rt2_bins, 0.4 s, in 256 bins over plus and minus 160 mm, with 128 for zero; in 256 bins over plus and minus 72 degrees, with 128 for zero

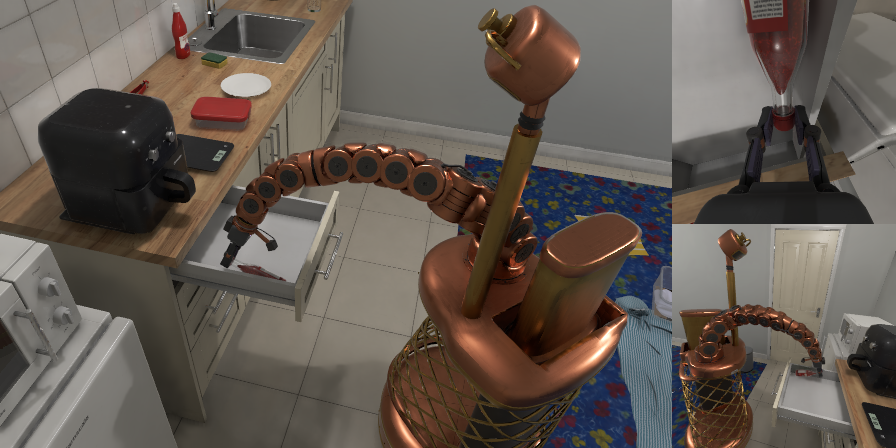R 471 626 78, 12 40 -91, -68 70 22, 27. Camera -555 940 1150, 62 -41 -67, -52 -85 4

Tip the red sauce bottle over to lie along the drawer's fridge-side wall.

0 135 134 101 128 126 123 193
